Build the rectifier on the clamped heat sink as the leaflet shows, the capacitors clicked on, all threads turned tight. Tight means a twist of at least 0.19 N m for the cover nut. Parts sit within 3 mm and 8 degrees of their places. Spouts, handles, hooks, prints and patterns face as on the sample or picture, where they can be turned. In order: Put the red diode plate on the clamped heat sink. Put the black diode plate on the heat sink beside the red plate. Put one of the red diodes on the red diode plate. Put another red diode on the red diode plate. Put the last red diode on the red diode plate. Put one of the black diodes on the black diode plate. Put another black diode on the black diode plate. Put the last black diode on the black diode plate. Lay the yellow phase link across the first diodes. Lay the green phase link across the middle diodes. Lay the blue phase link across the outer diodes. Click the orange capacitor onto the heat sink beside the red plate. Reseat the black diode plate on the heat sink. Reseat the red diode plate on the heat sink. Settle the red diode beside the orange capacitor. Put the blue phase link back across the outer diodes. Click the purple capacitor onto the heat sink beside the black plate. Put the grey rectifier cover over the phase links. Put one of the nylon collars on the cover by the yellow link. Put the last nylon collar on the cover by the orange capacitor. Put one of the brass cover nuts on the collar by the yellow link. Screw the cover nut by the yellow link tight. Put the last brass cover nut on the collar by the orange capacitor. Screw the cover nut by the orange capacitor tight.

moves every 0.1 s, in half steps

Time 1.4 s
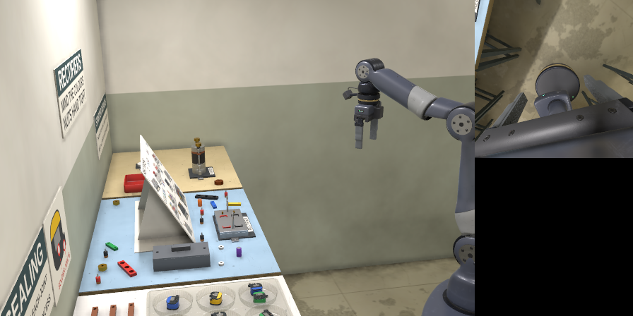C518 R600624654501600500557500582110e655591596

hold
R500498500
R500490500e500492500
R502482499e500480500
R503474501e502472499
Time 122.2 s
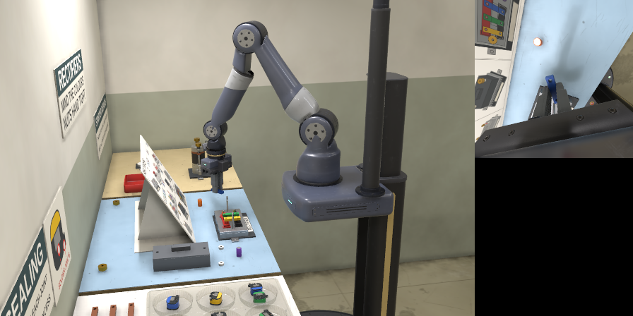C518 R479675687500600500566500576013e510539678

R517466460500464500500
R518470455500464500500
R519476452500464500500
R520486451500462500500
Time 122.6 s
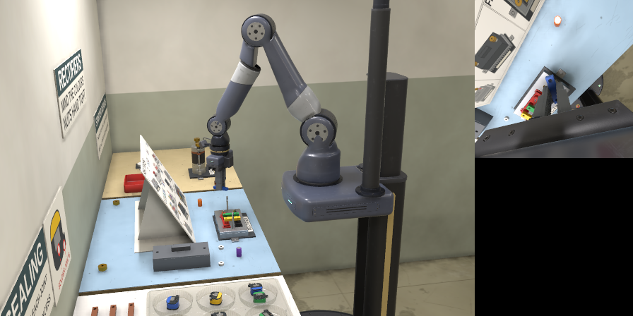C518 R482669677500600500542500591013e516533671

R520494451500462500500
R520502453500464500500
R519510459499466498500
R517516465499464498500
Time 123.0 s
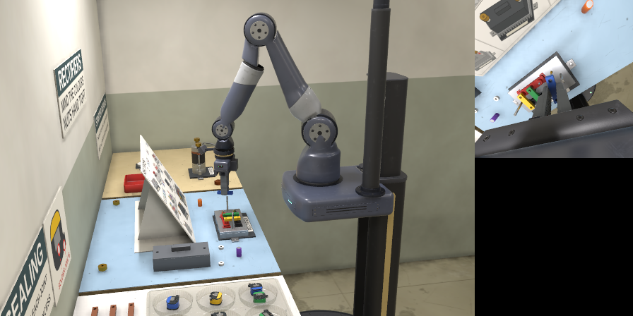C518 R487670667500600500515500599013e517532665

R517522467500462500500
R513526470498464501500
R513528472498466501500
R510528482500476500500
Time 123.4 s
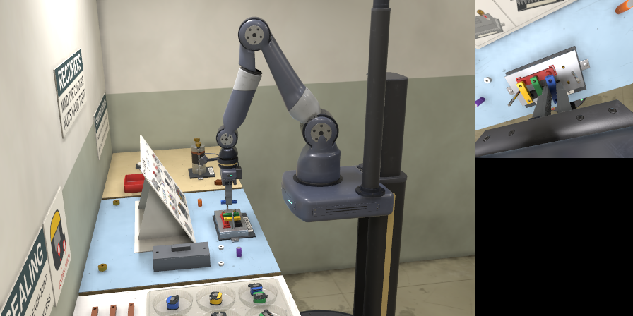C518 R489675662500600500490500600013e512535662

R506522491500486500500
R503512498
hold
hold
hold
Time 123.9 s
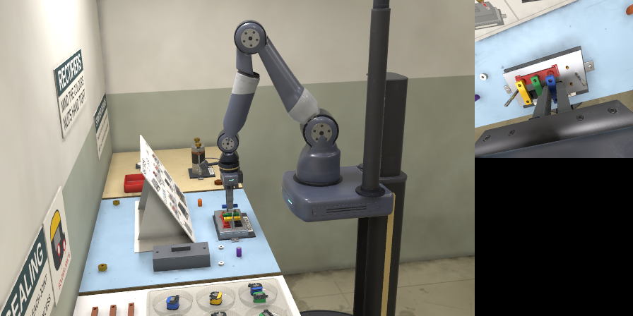C518 R490678660500600500484500599013e509537661

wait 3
R499504498
R499510498
R500514500
R498516501
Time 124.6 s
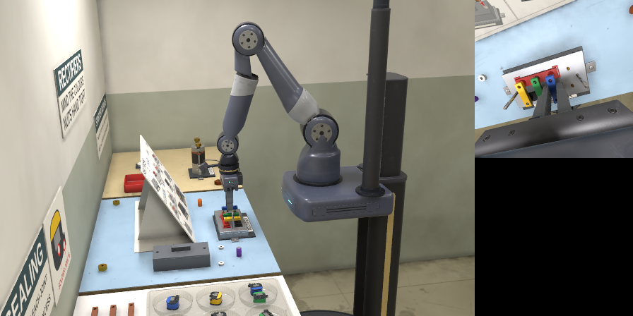C518 R490680660500600500484500599013e507538661

R498514501
R501510502
R503506501
hold
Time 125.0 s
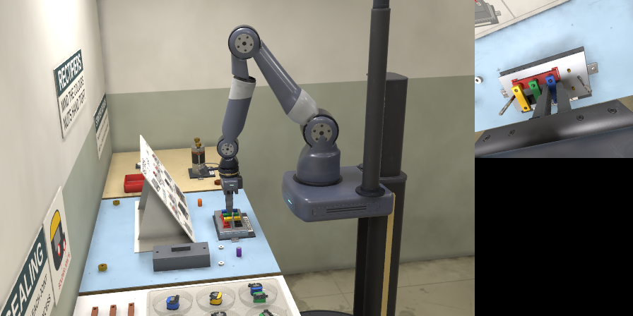C518 R490683660500600500484500599013e504541661

hold
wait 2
R500500500500500500510
R500500500500500500507
hold
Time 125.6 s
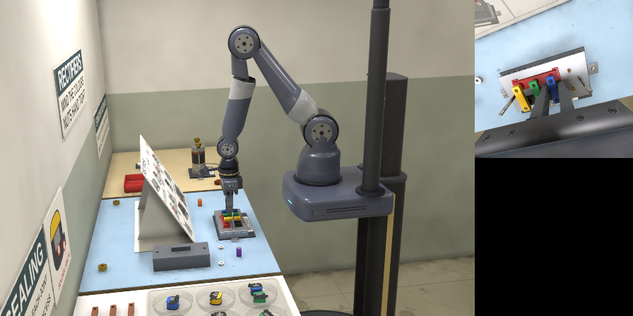C518 R490683660500600500484500599023e504541661

hold
R501498502
hold
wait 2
R500490500
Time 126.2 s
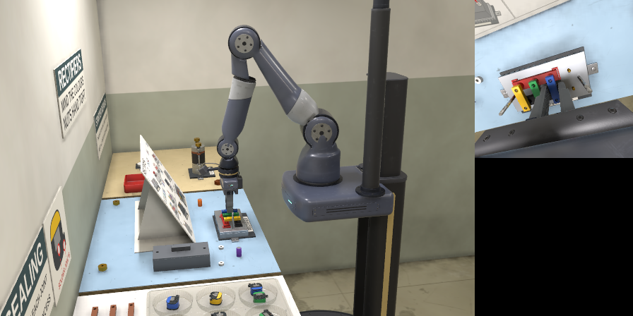C518 R490683660500600500484500599020e504541661

R500480500500500500514
R493476504
R482476512
R461480528
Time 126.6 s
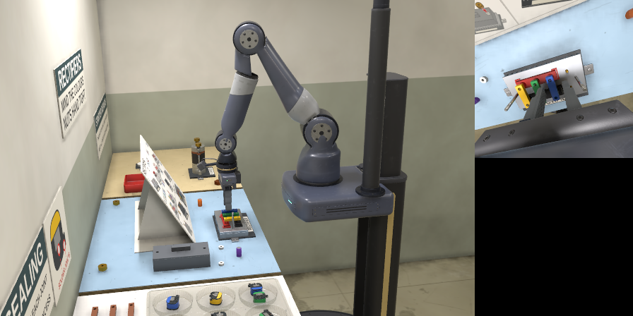C518 R488679661500600500484500599033e508537661

R446486545
R443494562
R446502574
R451510582
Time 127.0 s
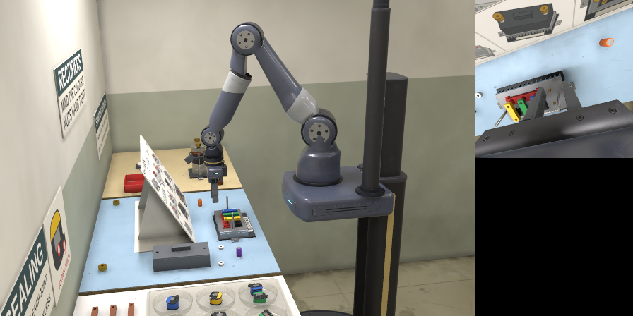C518 R475677674500600499484501599034e506539670

R455516587
R458520585
R460520581
R465518574
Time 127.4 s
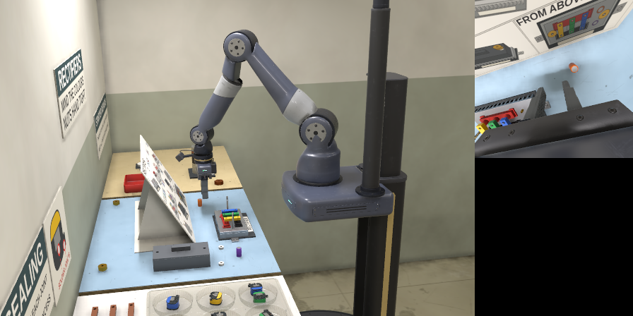C518 R467681690501600499484501599034e501546681

R474518558
R484518537
R493516519
R499508506
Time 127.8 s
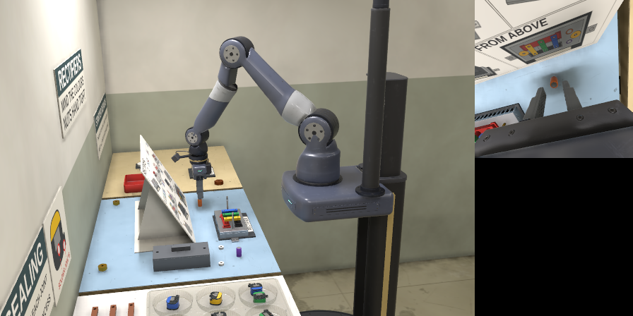C518 R461685701500600499484501599034e498552687

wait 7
R502498499
hold
hold
hold
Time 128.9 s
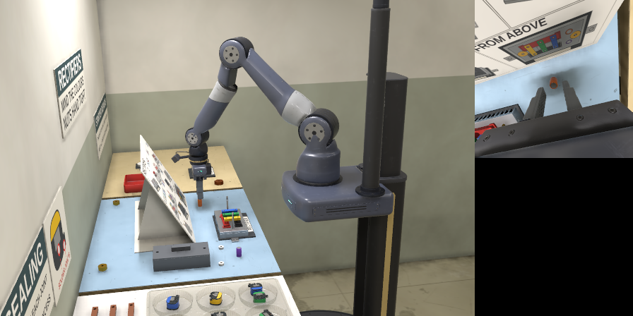C518 R461685701500600500484500599034e498552687

R502506499
R501516497
R499522498
R499522498
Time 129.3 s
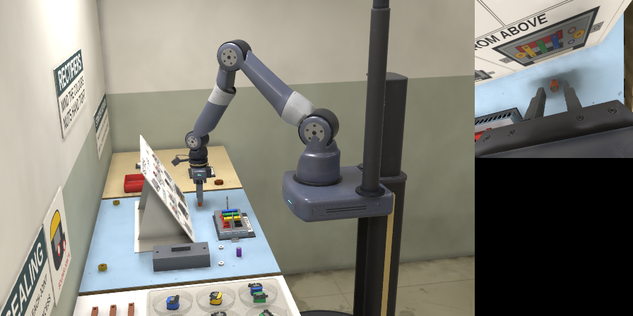C518 R461689701500600500484500599034e497554688

R502520499
R502514499
R500506500
hold
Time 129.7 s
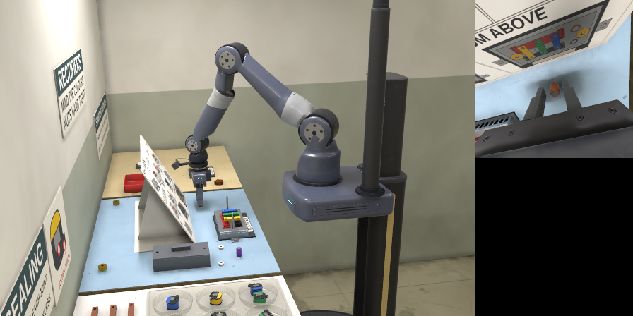C518 R461692701500600500484500599034e495556688

hold
R503500501500500500466
hold
hold
R502498499
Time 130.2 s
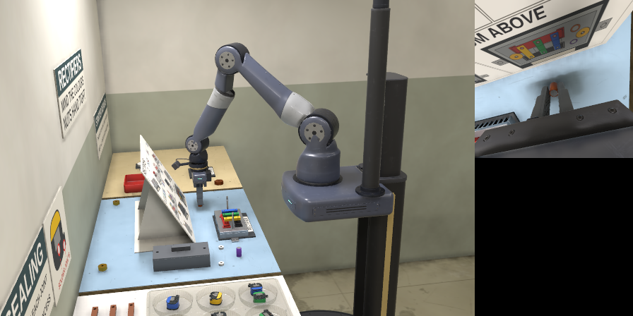C518 R461692701500600500484500599015e495557688

hold
hold
hold
hold
R502488499
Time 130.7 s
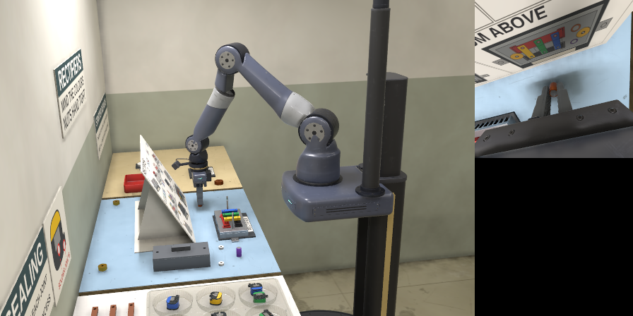C518 R461692701500600500484500599014e495556688

R506478494
R520470475
R532466455
R545464434
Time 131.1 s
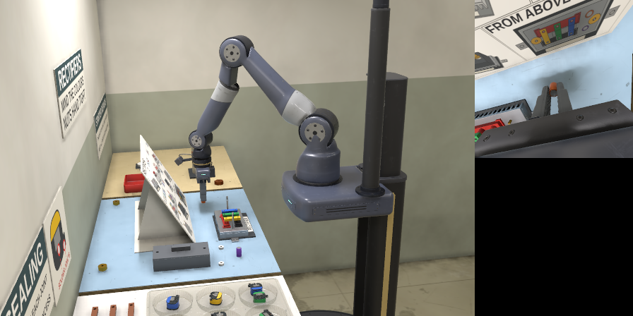C518 R466685694500600500484500599014e499550684

R555468420
R559476415
R559484415
R553488424
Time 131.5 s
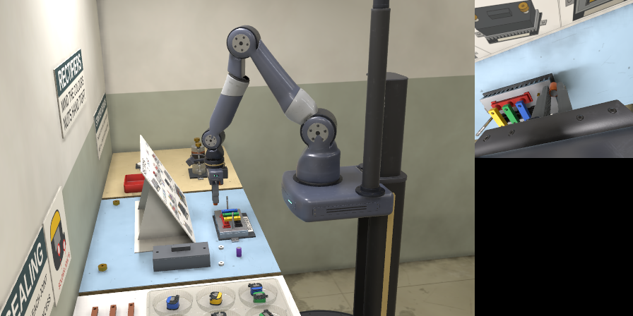C518 R479680675500600500484500599014e504542672

R543494438
R527504461
R516512480
hold
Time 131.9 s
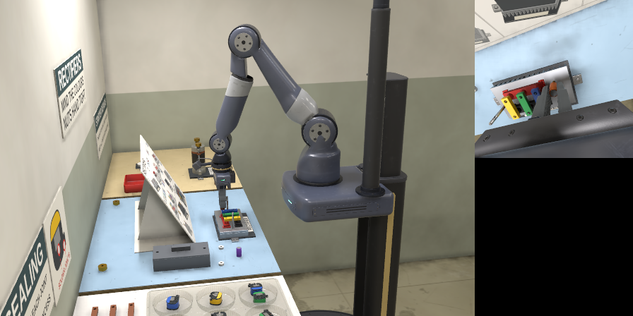C518 R484681668500600500484500599014e505540666

R502502499
hold
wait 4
R501502502
R501506502
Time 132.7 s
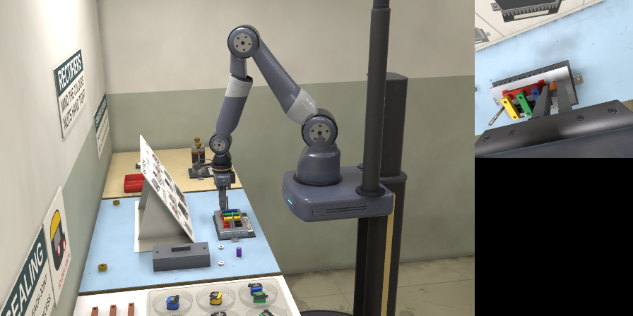C518 R484682668500600500484500599014e504541666

R501510502
R498510501
R498510501
R500512500
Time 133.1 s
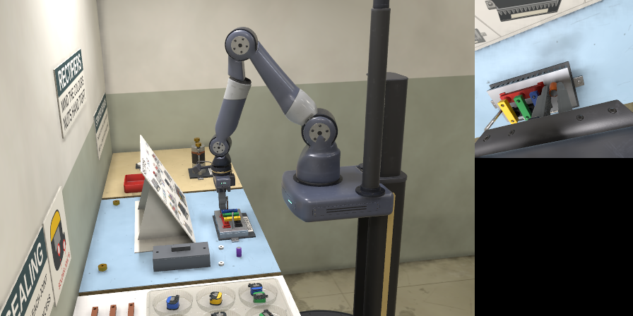C518 R483684668500600500484500599014e502542667

R501512502
R502512499
R502514499
R502514499500500500500
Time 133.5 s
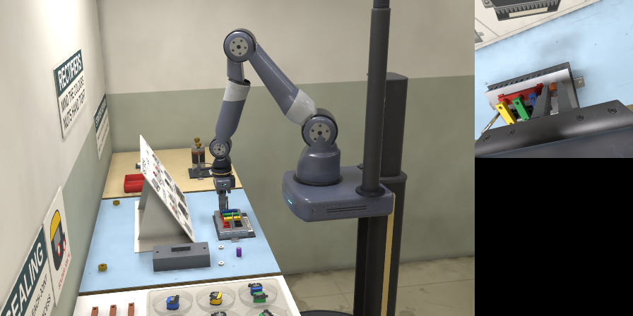C518 R483685668500600500484500599014e501544667

R502512499
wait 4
R502506499
R502500499500500500510
R502500499500500500508
hold
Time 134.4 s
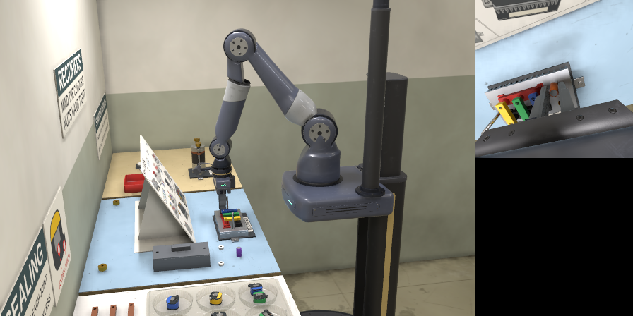C518 R484685668500600500484500599022e501544667

R501498502
hold
hold
hold
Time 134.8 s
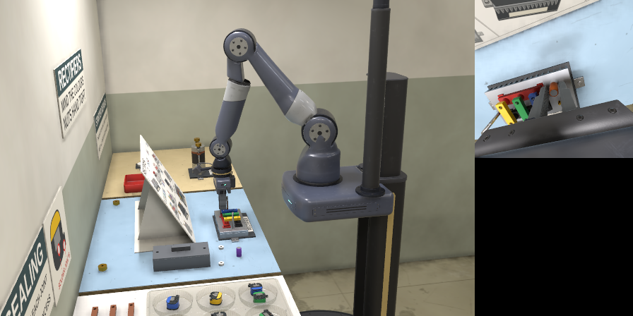C518 R484685668500600500484500599022e501544667

R500488500
R502478499500500500512
R503472493
R502470484
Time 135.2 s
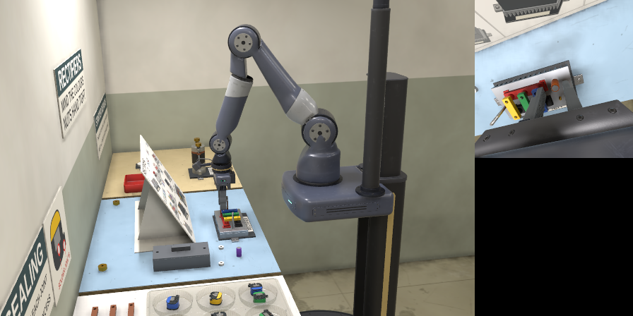C518 R483681667500600500484500599034e505540666

R500472460
R503476431
R505486403
R497500499500500500495 B500500500
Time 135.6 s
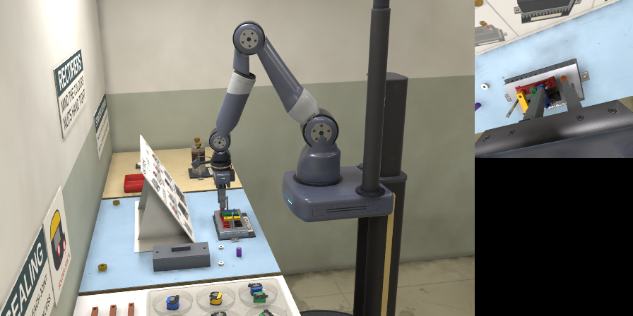C518 R483678662500600501484499599034e508538662

hold
hold
hold
hold
R503494501498494501500
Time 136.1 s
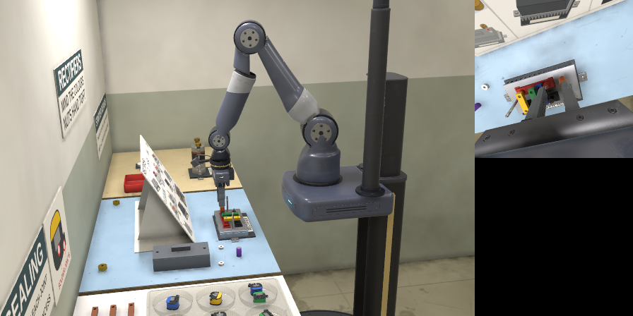C518 R483677663500600501484499599029e509537662

R504490499498486501500
R504492499498476501500
R507498500500468500500
R508502502500464500500
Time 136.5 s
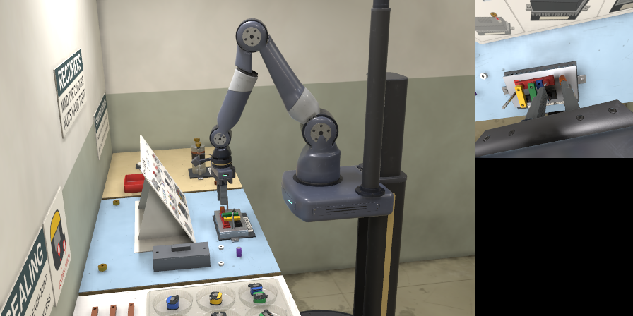C518 R484675663499600500467500595029e510536663

R509502499500464500500
R509502499500464500500
R510502501500466500500
R510502501500466500500
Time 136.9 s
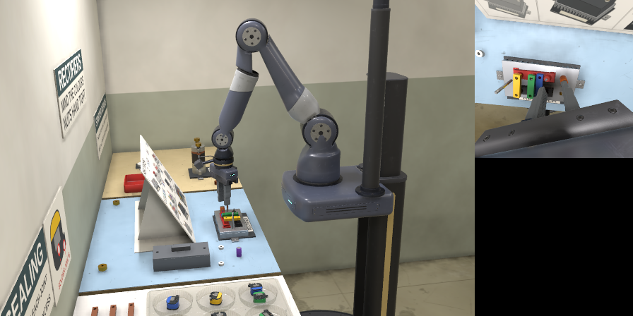C518 R486676663499600500443500582029e510536663

R510502501500464500500
R508502502500464500500
R508502502500466500500
R509502499500466500500
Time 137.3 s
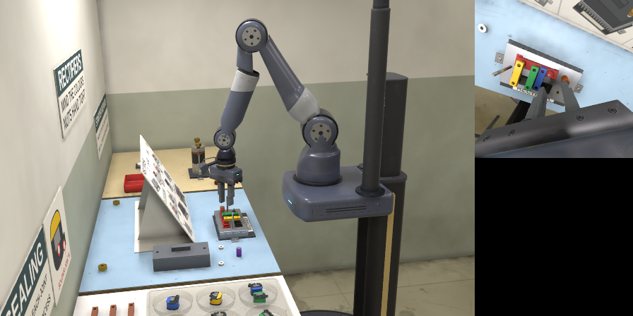C518 R487676663500600499423500564029e510536663

R509502499500464500500
R510502501500464500500
R510502501500464500500
R507502500500466500500
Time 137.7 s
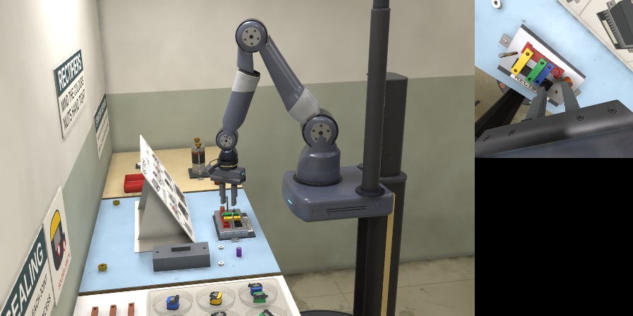C518 R489677663500600499408500540029e510536663

R507500500500466500500
R507500500501464502500
R507500500501464502500
R509500499500466500500
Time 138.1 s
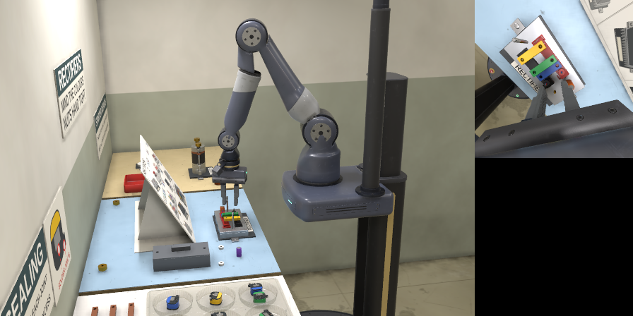C518 R491677663499600499401500514029e510536663

R510500501500466500500
R508502502500466500500
R507502500502466499500
R507504500500472500500
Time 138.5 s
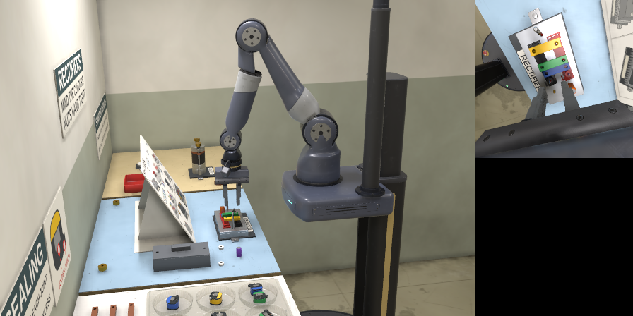C518 R492678663500600500401500488029e510536663

R506506501500480500500
R503504501500490500500
hold
hold
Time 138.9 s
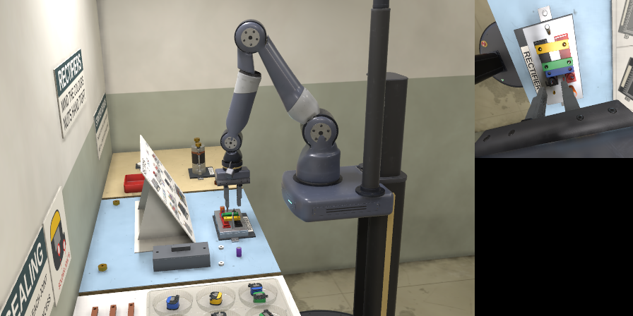C518 R493678663500600499402500478029e509537663

R501500502
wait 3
R501508502
R503520501
R500526500
